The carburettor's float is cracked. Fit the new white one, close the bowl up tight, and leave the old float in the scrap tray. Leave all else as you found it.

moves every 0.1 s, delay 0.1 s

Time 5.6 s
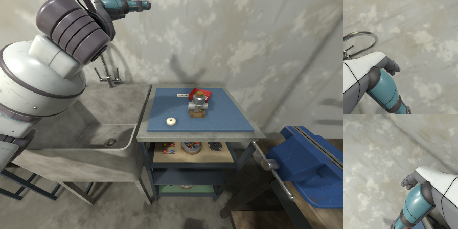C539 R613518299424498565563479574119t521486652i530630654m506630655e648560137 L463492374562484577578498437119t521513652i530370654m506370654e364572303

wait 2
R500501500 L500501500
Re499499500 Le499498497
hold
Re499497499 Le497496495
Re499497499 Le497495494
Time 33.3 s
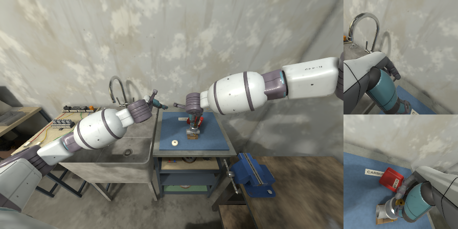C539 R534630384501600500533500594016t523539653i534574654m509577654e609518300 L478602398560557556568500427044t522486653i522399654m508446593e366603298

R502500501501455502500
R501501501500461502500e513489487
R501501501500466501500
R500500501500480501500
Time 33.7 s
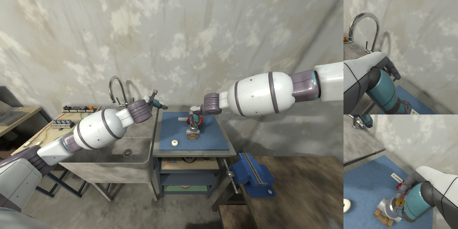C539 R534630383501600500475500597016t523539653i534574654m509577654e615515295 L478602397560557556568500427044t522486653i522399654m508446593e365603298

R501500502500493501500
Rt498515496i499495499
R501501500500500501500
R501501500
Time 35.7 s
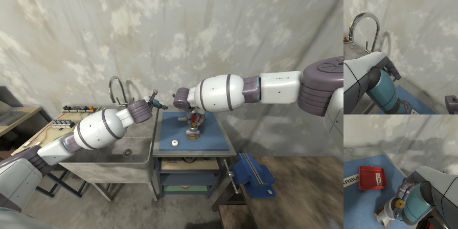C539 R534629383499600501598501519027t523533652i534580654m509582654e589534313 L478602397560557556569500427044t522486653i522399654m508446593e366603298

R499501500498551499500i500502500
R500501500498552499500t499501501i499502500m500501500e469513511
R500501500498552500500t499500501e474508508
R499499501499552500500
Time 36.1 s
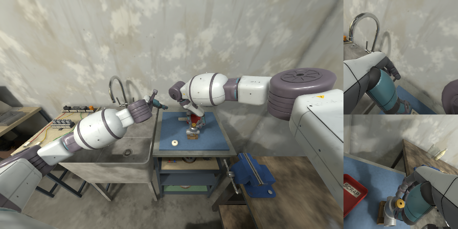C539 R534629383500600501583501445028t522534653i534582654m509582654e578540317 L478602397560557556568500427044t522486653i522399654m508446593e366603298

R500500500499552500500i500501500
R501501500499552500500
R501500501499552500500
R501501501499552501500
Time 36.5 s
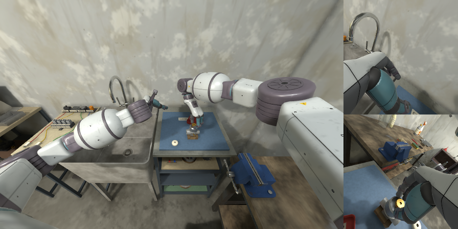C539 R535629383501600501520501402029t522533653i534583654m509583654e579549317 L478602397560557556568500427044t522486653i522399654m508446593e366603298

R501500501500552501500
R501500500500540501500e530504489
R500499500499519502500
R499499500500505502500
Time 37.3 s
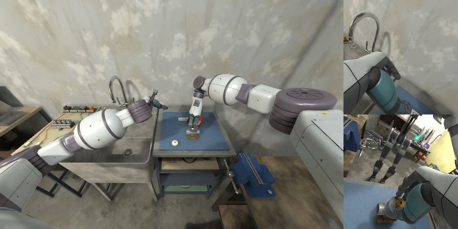C539 R535630383500600500455500411029t522533653i534583654m509583654e589552313 L478603398560557556568500427044t522486653i522399654m508446593e366603298

R499500500t500505500i500495500m500496500
R499500501500499500500t500505500i500495500m500501500
R500500501500498500500t500500499i500495500m500501500
Rt500501500i500499500m500499500
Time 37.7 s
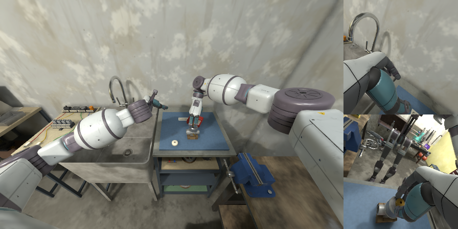C539 R535630384500600500456500410021t521538654i534578655m509580655e588552314 L478603398560557556568500427044t522486653i522399654m508446593e366603298

R500500500500497500500t500507498i499497499m500495499
R500500500500495500500t501513497i499496498m500493498
R499500500501484500500t501510497m500495498
R499500500501465500500t501510497i499495498m499495498
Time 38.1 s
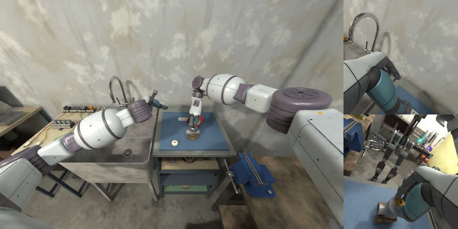C539 R535630384500600500464500407018t522540653i534577654m509579654e585552315 L478603398560557556568500427044t522486653i522399654m508446593e366603298

R498500500501452500500t500511497
R497500500501448499500t500513496i499494498m500494498
R498500500501447499500t500514496e484481505
R499500499500447499500t500515496i499493498m500493498
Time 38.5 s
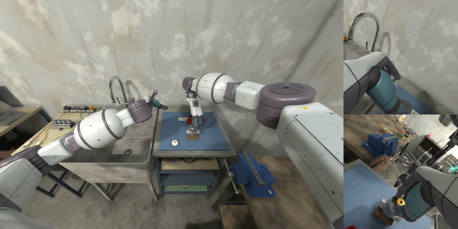C539 R535630384499600501523501403017t522540653i533577654m509579654e578549317 L478603398560557556568500427044t522486653i522399654m508446593e366603298

R500500499501447499500
R499500499501447499500
R500501500501448499500
R500501500501448500500e520472492
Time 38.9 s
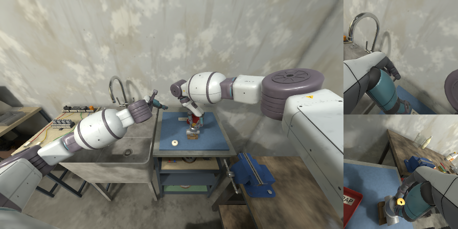C539 R534630384500600500590500457017t522540653i534577654m509578654e580537317 L478603398560557556568500427044t522486653i522399654m508446593e366603298

R500500499501447500500
R501501499501447500500
R501501500501448501500
R501501500501448501500
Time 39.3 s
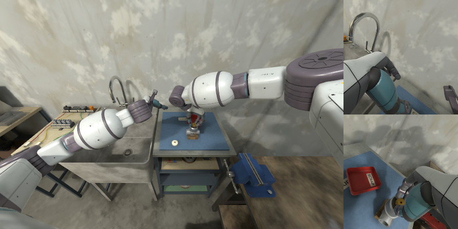C539 R534630384501600500594500534017t522540653i533577654m509578654e592526311 L478602397560557556568500427044t522486653i522399654m508446593e366603298

R502501500501448501500e541483477
R502500500501447501500
R502501501501447502500
R502501501501448502500t499515495e540495473
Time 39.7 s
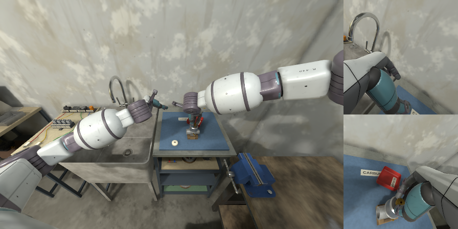C539 R534629384501600500551500586017t522540653i533577654m509578654e604521304 L478602397560557556568499427044t522486653i522399654m508446593e366603298

R502501501501452502500
R501501501500459502500
R501501501500464502500e508487490
R501500502500473502500
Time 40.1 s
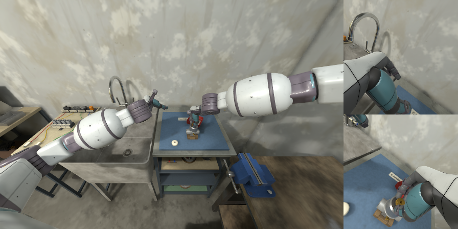C539 R534629383501600500482500598017t522540653i534577654m509578654e616518295 L478602397560557556568500427044t522486653i522399654m508446593e365603298

R500500502501487501500
R500500502500496501500
hold
Rt498514496
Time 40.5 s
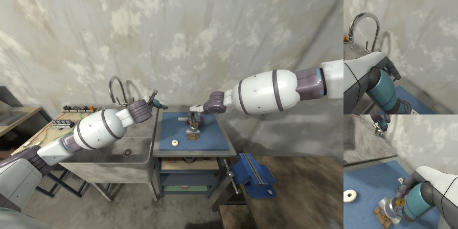C539 R534629383501600500458500591017t522540653i534577654m509578654e616514294 L478602397560557556568500427044t522486653i522399654m508446593e366603298

hold
R500500501500501501500t499508498i499496499m500497499
Rt500501500i500499500m500499500e505507498
R500500501500504500500t501500500i500501500m500501500e510515497
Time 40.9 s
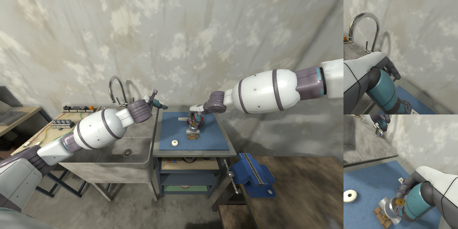C539 R534629383500600500458500591017t522540653i533577654m509578654e616514294 L478602397560557556568500427044t522486653i522399654m508446593e366603298

R501500500500509500500t500500499i500501500e509516498
R501501499500518500500t500500499i500501500m500501500e510525499
R500499501500530500500i500502500m500501500e507530502
R500501500500539500500t500498500i500504500m500503500
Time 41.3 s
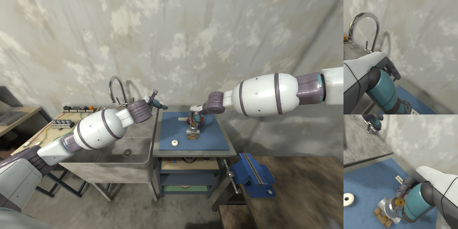C539 R534629383500600500478500597021t522537653i534579654m509580655e620525293 L478602397560557556568500427044t522486653i522399654m508446593e366603298

R499501500500546499500t500498500
R498499501500550499500t500498500i500501500
R497501500500551499500e460506528
R498501500499552498500
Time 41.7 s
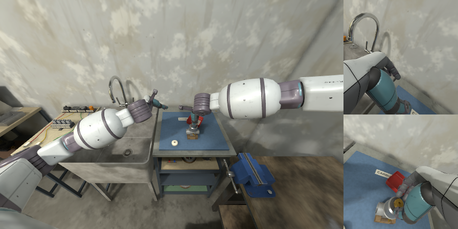C539 R534629384499600500537500593027t522535653i534582654m509582655e614529299 L478602397560557556568500427044t522486653i522399654m508446593e366603298

R498501500499552498500
R498502500499552499500t501501500e453508525
R499501500499552499500
R499499500498552498500
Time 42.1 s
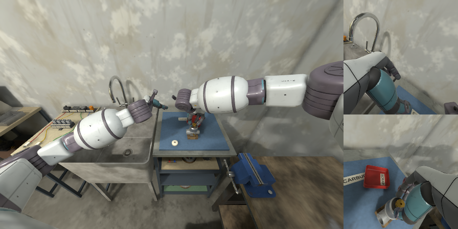C539 R534629384498600502595501531027t522534653i534581654m509583655e592534312 L478602397560557556569500427044t522486653i522399654m508446593e366603298

R499501499498552499500
R499501500498552499500e466512512
R500501500498552499500t499499500i500501500e468503510
R499499501499552499500
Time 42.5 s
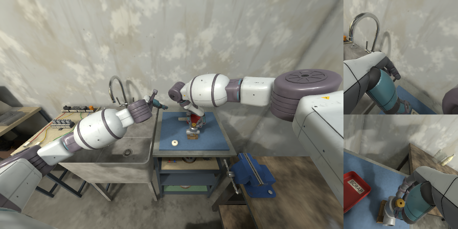C539 R534629383499600501593501464026t522535653i534581654m509583655e582540316 L478602397560557556569500427044t522486653i522399654m508446593e366603298

R499500500499552500500e487518504
R501501500499552501500i500501500
R502500501499552501500t500499500
R502502500499552501500
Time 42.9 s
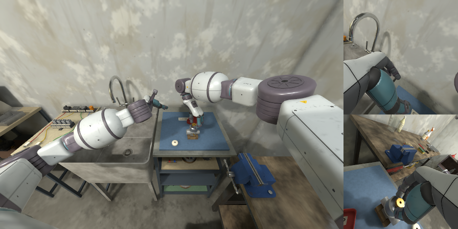C539 R534629384500600501531501405028t522534653i534582654m509583655e578548317 L478602397560557556568500427044t522486653i522399654m508446593e366603298

R501500500499552501500
R501499500499550501500
R501500500499532501500
R501500500500512501500
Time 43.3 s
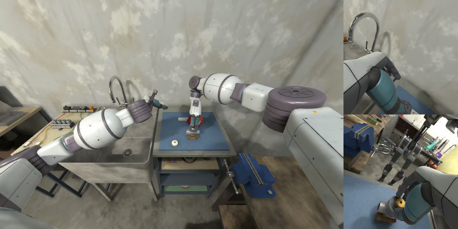C539 R535630383501600500460501409029t522533653i534583654m509583655e588553314 L478602397560557556568500427044t522486653i522399654m508446593e366603298

R498500501
R498500501
R499500500500500501500
hold
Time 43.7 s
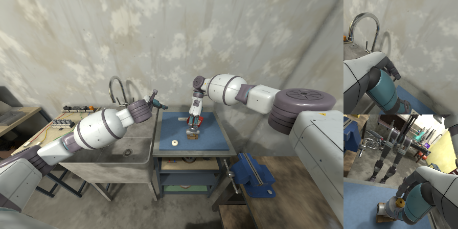C539 R535630383501600501456501410029t522533653i534583654m509583655e589553313 L478603397560557556568499427044t522486653i522399654m508446593e366603298

Rt500502501i500498501m500496500
R500500500500499500500t500504501i500496501m500495500
Rt500504500i500495500m500495500
R500500500500499500500t500506500i500493500m500500499
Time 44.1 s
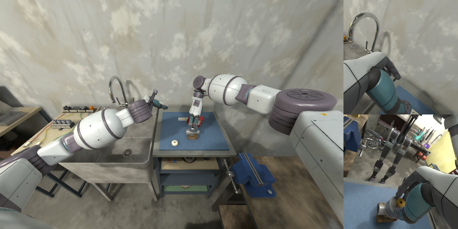C539 R535630383500600501456500410025t522535654i534581655m509580655e589553313 L478602397560557556568500427044t522486653i522399654m508446593e366603298

R500500500500498500500t500505499i500493499
Rt499500500i500498500m500499500
R500500500500498500500t500505498i499496498m500495499
R500500500500495500500t501510497i499494498m500493498
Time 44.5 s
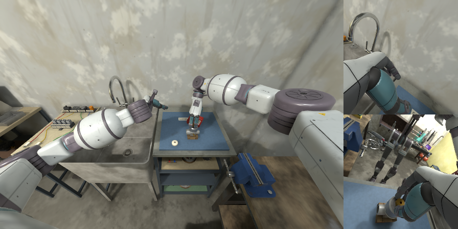C539 R535629383500600500458500409020t521538653i534577655m509579655e588553314 L478602397560557556568500427044t522486653i522399654m508446593e366603298

R500500500500485500500t501512497i499494498e487495505
R500500501501467500500
R498500501501453500500m500494498
R498500500500448499500t501513496i499493498m500493498
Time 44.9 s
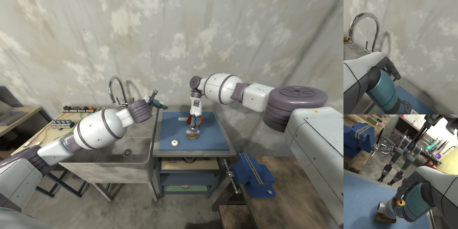C539 R535630383499600501492501400017t522539653i534575655m509578654e580550316 L478602397560557556568500427044t522486653i522399654m508446593e366603298

R498501500501447498500t501515496
R499501499501447499500m500493497e493478502
R499500499501448499500t500515495i498492497
R499500499501448499500
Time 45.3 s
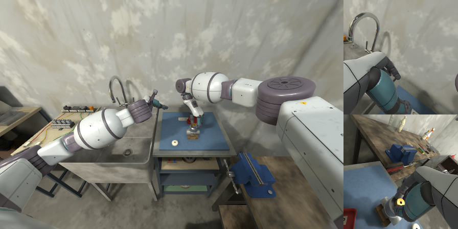C539 R534629384499600500565501424016t523539653i534575655m509577654e577542318 L478603398560557556568500427044t522486653i522399654m508446593e366603298

R500501499501447500500
R500500499501447500500
R500500499501448500500
R500500500501448500500e528475487
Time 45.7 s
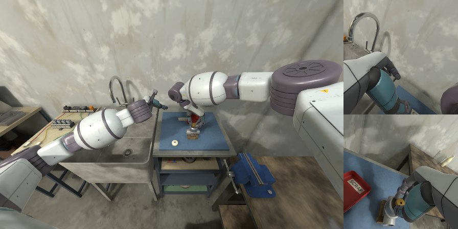C539 R534629384500600500600500493016t523539653i534575654m509577654e585532314 L478603397560557556568499427044t522486653i522399654m508446593e366603298

R501500500501447501500
R501500500501447501500
R502500500501448501500i499494498e541483477
R502500500501448501500
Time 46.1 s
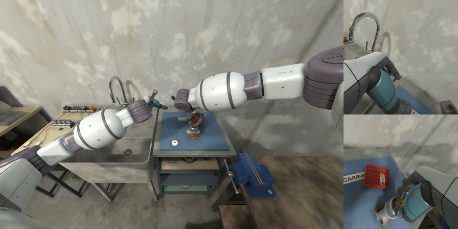C539 R534629384501600499575500566016t522539653i534574654m509577654e600523307 L478602397560557556568500427044t522486653i522399654m508446593e366603298

R502500500501447502500e544491472
R502500500501447502500
R502500501501451502500e532495476
R501500501501458502500
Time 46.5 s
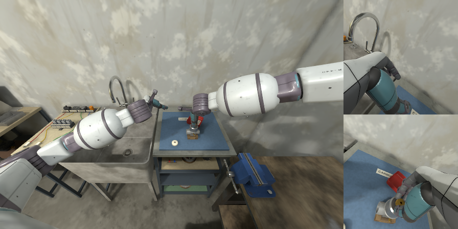C539 R534629383502600500516500599016t523539653i534574654m509577654e612520298 L478602397560557556568500427044t522486653i522399654m508446593e366603298

R500500501500464502500
R500501501500471502500e501485495
R501500502501485502500
R501500501500496501500
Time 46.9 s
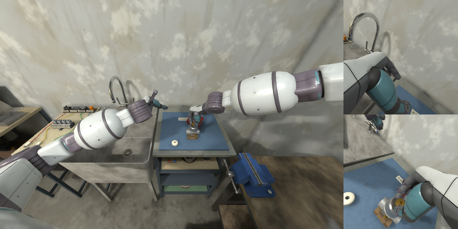C539 R534630383501600500459500591016t523539653i534575654m509577654e616515294 L478603397560557556568500427044t522486653i522399654m508446593e366603298

hold
R500500501500500501500t499514496m499494498
Rt498510498i499496499m499495499
Rt499506498i499498499m500497499
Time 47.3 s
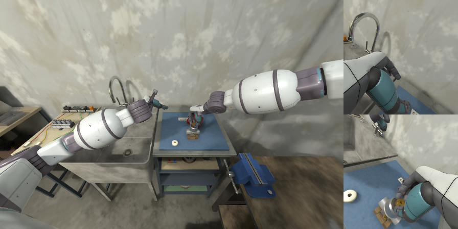C539 R534629383500600500458500591016t523539653i534575654m509577654e616514293 L478602397560557556568500427044t522486653i522399654m508446593e366603298

R500500500500501500500t500501500i500499500m501499500e503504499
R500500500500503500500t501500500i500500499m501500500e509512497
R500499500500508500500t501500500i500501500m500501500e511519497
R501500500500516500500t500500499e511525498
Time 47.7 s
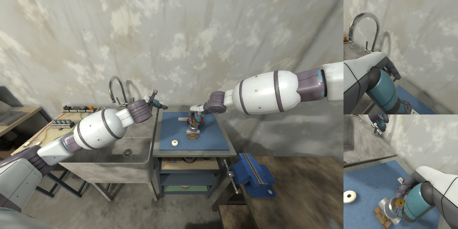C539 R534629383500600500462500592019t523538653i534576654m509578655e619519293 L478602397560557556568499427044t522486653i522399654m508446593e366603298

R501500500500529500500t500499499i500501500m500501499e506529502
R500501500500538500500t500497500i500503500m500503500
R499500500500545500500t500497500i500503500m500503500
R498500501500549499500i500503500
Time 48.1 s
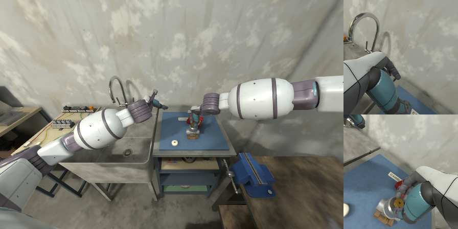C539 R534629383499600500499500600023t523535653i534578654m509579654e620527294 L478602398560557556568500427044t522486653i522399654m508446593e365603298

R497501500499551498500i500501500e460506529
R498501500499552498500
R498501500499552498500t501501500i500499500e454509527
R498501500499552498500t501501500e452506525
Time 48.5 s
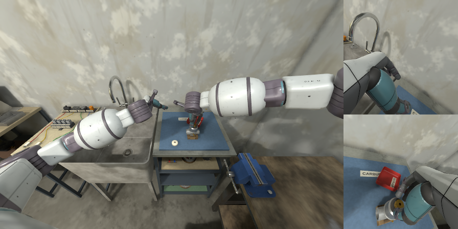C539 R534629383499600501575501566027t522533653i534580654m509581654e602533307 L478602397560557556569500427044t522486653i522399654m508446593e366603298

R498499500499552499500t501502500
R499502499498552499500t500501500
R499501500498552499500t499500500i500502500m500501500e465520515
R499501500498552499500e464508513
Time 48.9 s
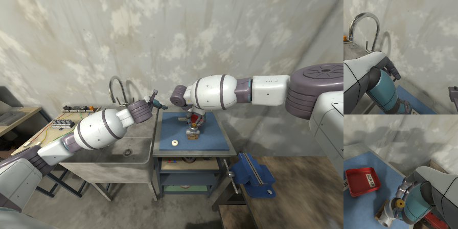C539 R534629384499600501600501494026t523534653i534580654m509581654e586539315 L478603397560557556569500427044t522486653i522399654m508446593e366603298

R499500500498551499500i499502500e469505510
R499499500499551499500e477510507
R500500500499552500500
R501500501499552500500t499499500i500501500
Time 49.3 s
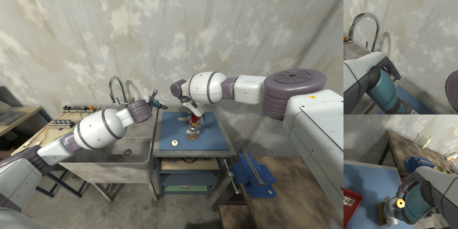C539 R534629383500600501567501426028t522534653i534582654m509582654e577544318 L478602397560557556568500427044t522486653i522399654m508446593e366603298

R502501501498552501500
R501501501499552501500
R501500500500552501500
R501500500500550501500e533506489
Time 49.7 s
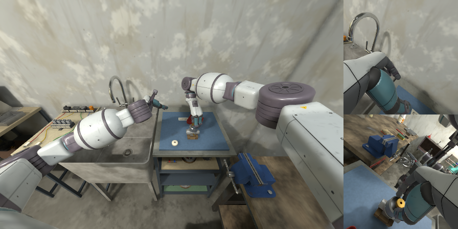C539 R535629383501600501494501400029t522533653i534583654m509582654e583551315 L478603397560557556568500427044t522486653i522399654m508446593e366603298

R501499500499535501500
hold
hold
hold
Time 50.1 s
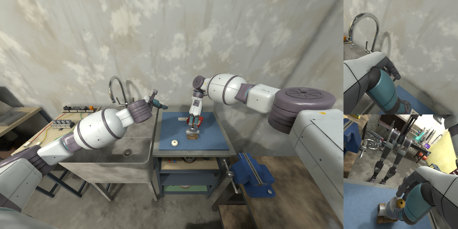C539 R535629383501600500456500410029t522533653i534583654m509582654e588552314 L478602398560557556568500427044t522486653i522399654m508446593e365603298

hold
hold
R501500500t500501500i500498500m500498500
Rt500504500i500496500m500495500
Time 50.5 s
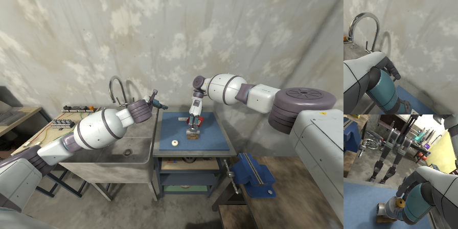C539 R535629383500600500456500410029t522533653i534583654m509582654e589552313 L478603397560557556568500427044t522486653i522399654m508446593e366603298

R500500500500499500500
R500500500500498500500i500496500m500501500
Rt500503500i500496500m500502500
R500501500500498500500i500496500
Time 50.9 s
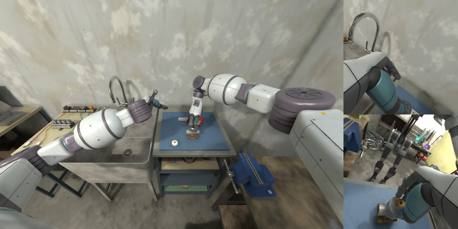C539 R535629383500600500457500410022t522537653i534579654m509580655e589552314 L478603397560557556568500427044t522486653i522399654m508446593e366603298

R500500500500496500500t500503500i500496500
R500500500500491500500t500501500i500499500m500498500
R499501500501474500500t500505499i499498499m500496499
R498501501501457500500t500507498i499497498m500495498
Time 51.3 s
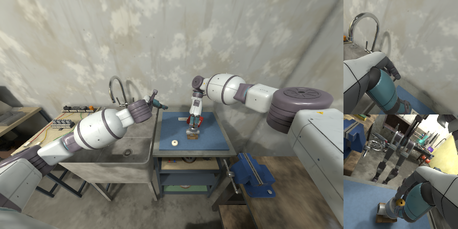C539 R535629383500600500464500407020t522538653i534576655m509581655e587552314 L478602397560557556568500427044t522486653i522399654m508446593e366603298

R497500501501449500500t500509497
R497500500501448499500t500510497i499496499m500496498
R498500499501448499500t500511497i499495499m499495498e489480503
R499500499501447499500t500512496
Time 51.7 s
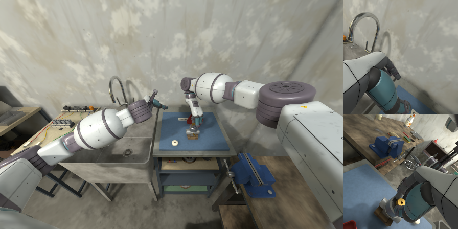C539 R535630384499600501533501405017t523540652i533575654m509579654e578548317 L478603397560557556568500427044t522486653i522399654m508446593e366603298

R499500499501447499500i499494498m500494498
R499500499501447499500t499513496i499493498m500493498
R500500499501447499500
R500500499501448500500e523472491
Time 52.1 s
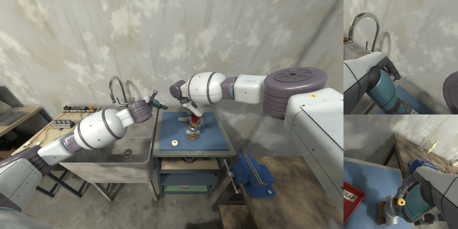C539 R534630384500600500594500466016t523540652i533574654m509579654e582536316 L478603398560557556568499427044t522486653i522399654m508446593e366603298

R501500499501448500500
R501500499501447500500
R501500499501447501500
R501500499501447501500
